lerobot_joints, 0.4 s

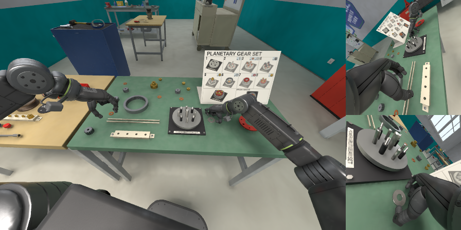R joints 60 31 -62 86 68 -62 -9, 587 -73 10, 1 -1 -100, 60 80 0, 32, tips 13 9 91, 13 70 91, 5 37 62, -8 34 55, -18 33 50. L joints 104 105 -85 133 104 -69 -6, 352 339 181, 0 0 -100, -82 57 0, 40, tips 12 -13 105, 20 -66 106, 5 -66 105, -8 -34 55, -18 -32 50. Torso joints 645. Base. Head 16 47. Camera 129 23 494, 65 18 -74, 27 -96 0
{"right_j1.pos": 59.7, "right_j2.pos": 31.3, "right_j3.pos": -61.6, "right_j4.pos": 85.6, "right_j5.pos": 68.1, "right_j6.pos": -61.7, "right_j7.pos": -8.6, "right_grip.pos": 39, "right_thumb_x.pos": 13.0, "right_thumb_y.pos": 9.1, "right_thumb_z.pos": 90.9, "right_index_x.pos": 12.8, "right_index_y.pos": 69.8, "right_index_z.pos": 91.4, "right_middle_x.pos": 5.3, "right_middle_y.pos": 36.8, "right_middle_z.pos": 62.3, "right_ring_x.pos": -8.1, "right_ring_y.pos": 33.9, "right_ring_z.pos": 55.4, "right_little_x.pos": -17.8, "right_little_y.pos": 32.8, "right_little_z.pos": 50.0, "left_j1.pos": 104.2, "left_j2.pos": 105.1, "left_j3.pos": -85.4, "left_j4.pos": 132.8, "left_j5.pos": 103.7, "left_j6.pos": -68.9, "left_j7.pos": -6.3, "left_grip.pos": 50, "left_thumb_x.pos": 12.2, "left_thumb_y.pos": -13.0, "left_thumb_z.pos": 104.7, "left_index_x.pos": 19.9, "left_index_y.pos": -65.8, "left_index_z.pos": 105.8, "left_middle_x.pos": 5.1, "left_middle_y.pos": -65.6, "left_middle_z.pos": 104.9, "left_ring_x.pos": -8.0, "left_ring_y.pos": -33.8, "left_ring_z.pos": 55.2, "left_little_x.pos": -17.7, "left_little_y.pos": -32.4, "left_little_z.pos": 49.8, "t1.pos": 644.9, "forward.pos": 0.0, "left.pos": 0.0, "turn_left.pos": 0.0, "pan.pos": 15.7, "tilt.pos": 47.4}

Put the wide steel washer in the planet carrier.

{"right_j1.pos": 58.7, "right_j2.pos": 31.0, "right_j3.pos": -61.9, "right_j4.pos": 84.8, "right_j5.pos": 67.5, "right_j6.pos": -60.4, "right_j7.pos": -9.2, "right_grip.pos": 34, "right_thumb_x.pos": 13.0, "right_thumb_y.pos": 13.1, "right_thumb_z.pos": 90.9, "right_index_x.pos": 12.8, "right_index_y.pos": 65.8, "right_index_z.pos": 91.4, "right_middle_x.pos": 5.3, "right_middle_y.pos": 36.8, "right_middle_z.pos": 62.2, "right_ring_x.pos": -8.0, "right_ring_y.pos": 33.8, "right_ring_z.pos": 55.1, "right_little_x.pos": -17.7, "right_little_y.pos": 32.8, "right_little_z.pos": 49.8, "left_j1.pos": 104.2, "left_j2.pos": 105.1, "left_j3.pos": -85.5, "left_j4.pos": 132.8, "left_j5.pos": 103.7, "left_j6.pos": -68.9, "left_j7.pos": -6.3, "left_grip.pos": 50, "left_thumb_x.pos": 12.3, "left_thumb_y.pos": -12.8, "left_thumb_z.pos": 104.7, "left_index_x.pos": 19.8, "left_index_y.pos": -65.8, "left_index_z.pos": 105.8, "left_middle_x.pos": 5.1, "left_middle_y.pos": -65.7, "left_middle_z.pos": 104.9, "left_ring_x.pos": -8.0, "left_ring_y.pos": -33.7, "left_ring_z.pos": 55.2, "left_little_x.pos": -17.5, "left_little_y.pos": -32.4, "left_little_z.pos": 49.9, "t1.pos": 644.9, "forward.pos": 0.0, "left.pos": 0.0, "turn_left.pos": 0.0, "pan.pos": 15.7, "tilt.pos": 47.4}
